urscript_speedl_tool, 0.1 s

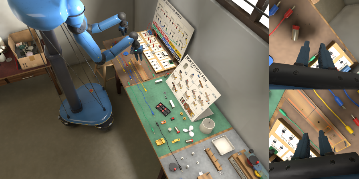R 46 1234 1270, 22 97 -13, -94 25 22, 25. L -94 1233 1625, 5 96 26, 52 -25 81, 25. Base. Camera 1339, 0 80 61, 100 0 0

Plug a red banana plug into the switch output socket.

speedl(in_tool([0.001, 0.003, -0.004, 0.00, 0.00, 0.00]), a=5) # right
rq_move(186) # right
speedl(in_tool([0.000, 0.000, 0.000, 0.00, 0.00, 0.00]), a=5) # left
rq_move(186) # left
set_base([-0.190, 0.090, 0.00])
